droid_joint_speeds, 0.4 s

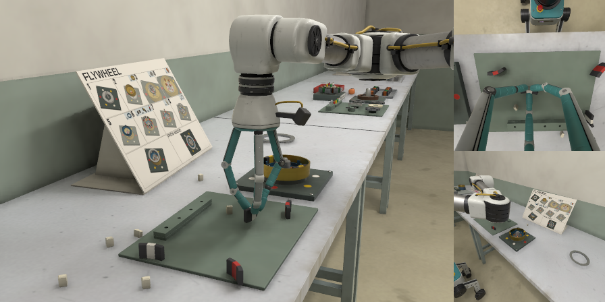R joints 86 48 -79 132 87 -97 24, 482 -133 41, 0 0 -100, 52 85 0, 7, tips 0 -10 199, 7 4 199, -11 6 199. Torso joints 255. Base. Camera 207 598 356, 39 -88 -26, -91 -41 0

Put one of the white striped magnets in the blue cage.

[0.11, 0.19, 0.13, 0.02, 0.22, -0.11, -0.31, 1.00, 0.000, 0.000, 0.000, 0.000, 0.000, 0.000, 0.002, 0.000, -0.002, 0.000, 0.000, 0.000, 0.000]
